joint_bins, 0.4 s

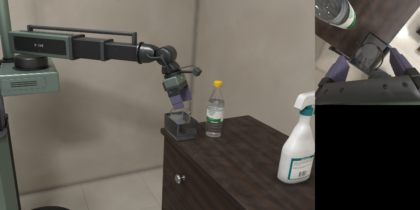R joints 45 121 121 0 -67 0, 556 -503 137, 28 -28 -92, -70 -71 0, 94. Torso joints 785. Base. Camera 28 -1470 504, 38 86 -33, 92 -39 3

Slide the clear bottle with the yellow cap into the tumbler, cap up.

128 128 128 128 128 128 255 160 128 128 128
